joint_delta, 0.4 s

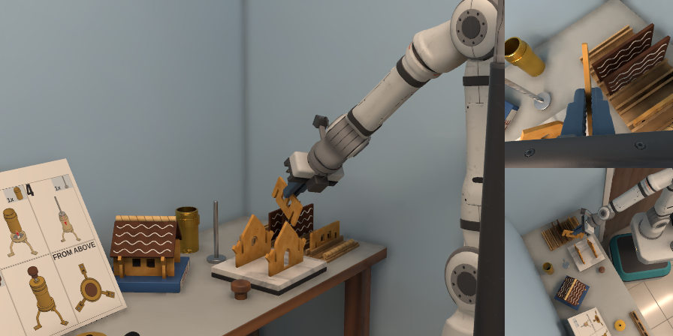R joints -6 -1 133 69 -1 127, 558 45 152, 75 6 -65, -10 -97 -20, 6. Torso joints 362. Camera -738 961 568, 82 -52 -22, -53 -85 -1

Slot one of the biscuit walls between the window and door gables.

R513489476231628670501
